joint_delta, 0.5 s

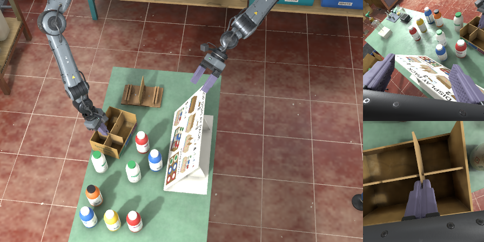R joints 61 29 -124 55 -19 12 -119, 509 -243 82, 13 32 -94, 92 -39 0, 2. L joints 36 69 -60 119 -21 -13 -147, 511 189 424, 60 -58 -55, -80 -37 -48, 94. Torso joints 723. Base. Camera 1597 109 1857, -54 0 -84, 3 100 -2

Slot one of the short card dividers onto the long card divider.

R499499500497500501500526 B500500500
